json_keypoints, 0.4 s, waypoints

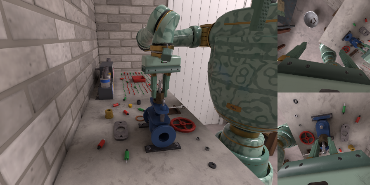R 497 -68 165, 0 0 -100, 96 -27 0, 27. L 513 231 356, 0 0 -100, 0 -100 0, 110. Base. Camera 771 288 334, -45 -82 -35, -88 48 0
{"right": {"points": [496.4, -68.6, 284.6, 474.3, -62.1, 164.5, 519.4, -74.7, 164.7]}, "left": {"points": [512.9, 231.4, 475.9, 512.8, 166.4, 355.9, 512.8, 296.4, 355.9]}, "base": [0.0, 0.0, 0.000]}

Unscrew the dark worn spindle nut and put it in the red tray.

{"right": {"points": [495.7, -69.3, 285.0, 483.1, -80.7, 164.9, 510.5, -57.6, 165.2]}, "left": {"points": [513.0, 231.1, 475.9, 513.0, 166.1, 355.9, 512.9, 296.1, 355.9]}}
